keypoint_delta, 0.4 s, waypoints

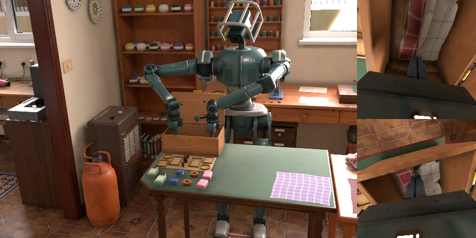R -54 891 2124, 5 99 16, 27 -16 95, 2. L 144 891 2065, -2 98 19, 27 -17 95, 2. Base. Camera 1740, -2 35 94, 100 5 0

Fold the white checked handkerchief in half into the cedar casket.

R498506492500500499498503490 L498507492499501498497501489
